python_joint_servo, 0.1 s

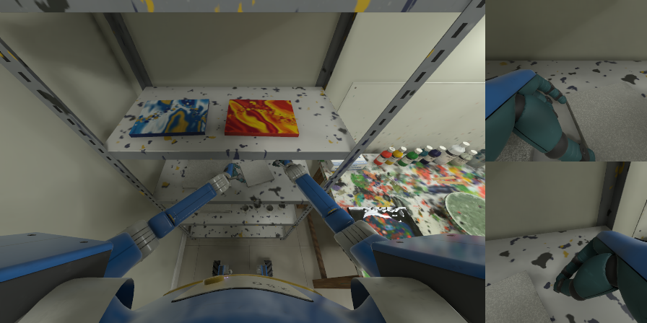R joints 21 21 -26 64 6 -26 82, 676 -181 129, 36 53 -76, 83 -56 0, 0, tips 15 42 124, 17 54 126, 7 44 67. L joints 23 18 -46 73 -5 -30 97, 607 8 130, 22 -61 -76, -94 -34 0, 54, tips 16 1 125, 15 -94 125, 6 -43 74. Torso joints 827. Base. Head 0 52. Camera 129 -1 851, 61 0 -79, 0 -100 0
right.servo_j([0.365, 0.361, -0.449, 1.116, 0.104, -0.448, 1.435])
right.gripper.move(0.000)
right.move_thumb(0.015, 0.042, 0.124)
right.move_index(0.017, 0.054, 0.126)
right.move_middle(0.007, 0.044, 0.067)
left.servo_j([0.394, 0.312, -0.801, 1.267, -0.080, -0.529, 1.697])
left.gripper.move(0.054)
left.move_thumb(0.016, 0.001, 0.125)
left.move_index(0.015, -0.094, 0.125)
left.move_middle(0.006, -0.043, 0.074)
torso.move(0.827)
base.move(0.000, 0.000, 0.000)
head.move(-0.002, 0.906)

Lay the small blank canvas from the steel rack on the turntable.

right.servo_j([0.364, 0.345, -0.441, 1.099, 0.083, -0.439, 1.440])
right.move_thumb(0.015, 0.046, 0.123)
right.move_index(0.017, 0.050, 0.125)
right.move_middle(0.007, 0.044, 0.068)
left.servo_j([0.401, 0.310, -0.806, 1.241, -0.072, -0.504, 1.691])
left.move_thumb(0.016, 0.000, 0.125)
left.move_index(0.016, -0.094, 0.125)
left.move_middle(0.007, -0.043, 0.074)
head.move(-0.003, 0.907)
